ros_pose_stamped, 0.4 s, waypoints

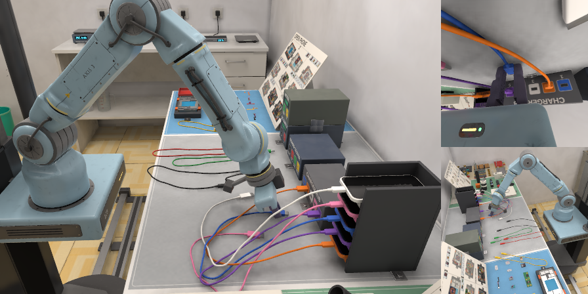R 622 -134 15, 42 -7 -91, 15 99 0, 14. Base. Camera 461 -761 532, 4 87 -48, 100 -4 0
pose: {position: {x: 0.6219, y: -0.1338, z: 0.0146}, orientation: {x: 0.074, y: 0.974, z: -0.018, w: 0.215}}
gripper: {position: 0.0145}
base: {forward: 0.0000, left: 0.0000, turn_left: 0.000}

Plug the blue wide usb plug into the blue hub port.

pose: {position: {x: 0.6221, y: -0.1288, z: 0.0346}, orientation: {x: 0.074, y: 0.974, z: -0.019, w: 0.215}}
gripper: {position: 0.0000}
base: {forward: 0.0000, left: -0.0005, turn_left: 0.000}
